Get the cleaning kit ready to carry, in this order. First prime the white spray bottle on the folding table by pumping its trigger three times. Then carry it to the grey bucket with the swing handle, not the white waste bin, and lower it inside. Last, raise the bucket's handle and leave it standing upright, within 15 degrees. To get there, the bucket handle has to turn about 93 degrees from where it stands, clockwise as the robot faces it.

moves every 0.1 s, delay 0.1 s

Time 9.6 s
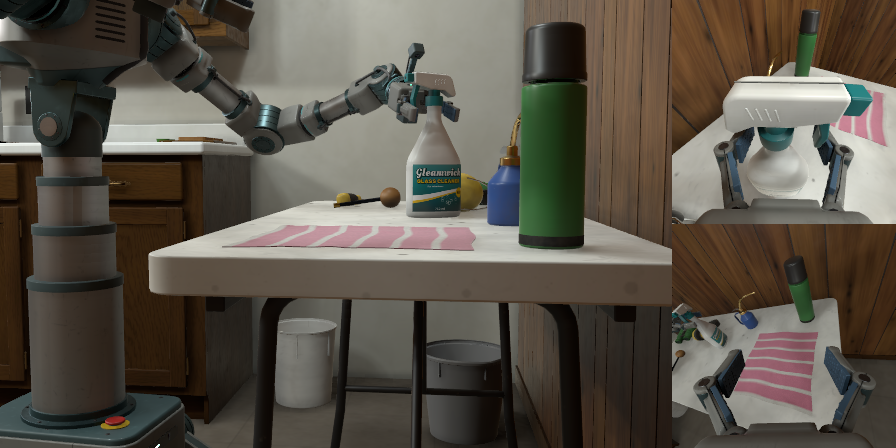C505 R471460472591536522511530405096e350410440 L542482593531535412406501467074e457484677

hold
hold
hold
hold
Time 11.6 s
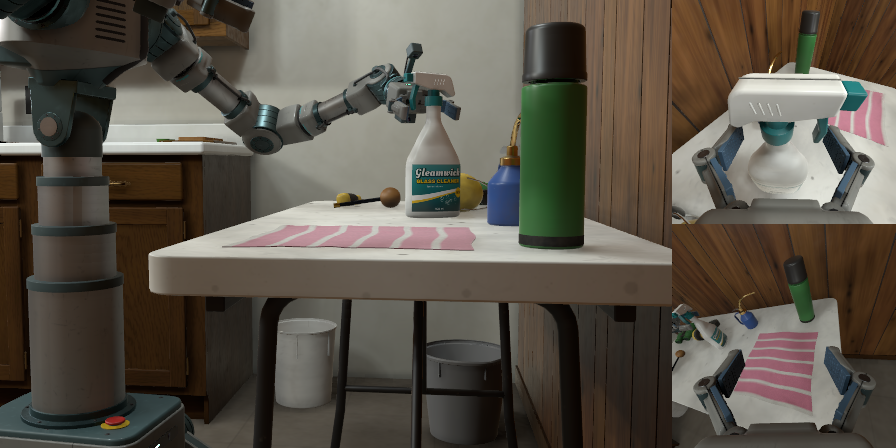C505 R472460471591536522511530405096e350410440 L541481595532535412406501466096e456484679

L482481533501496502500
L486477527502491504497
L491476514502487506500
L494477506502485507495
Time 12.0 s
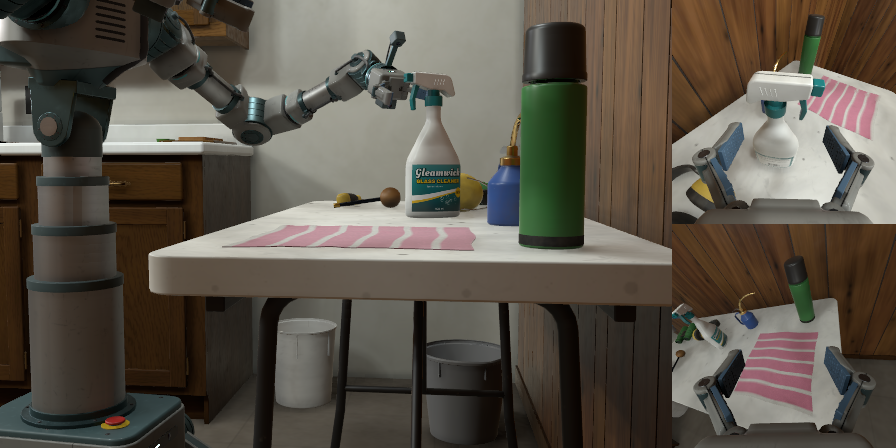C505 R471460472591536522511530405096e350410440 L534473607539538416410497457093e448478690

L494477503503484507500
L494476503503484507500
L494477503503484507500
L495479502503484507496
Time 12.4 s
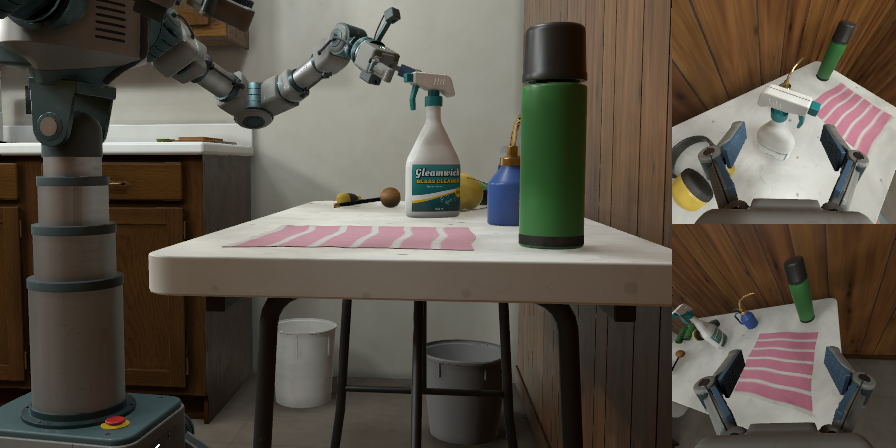C505 R472460472591536522511530405096e350410439 L532463608554547430424491436091e448469696

L496480502503484507500
L497483500503483507497
L498486498503483507500
L500490495502484507500
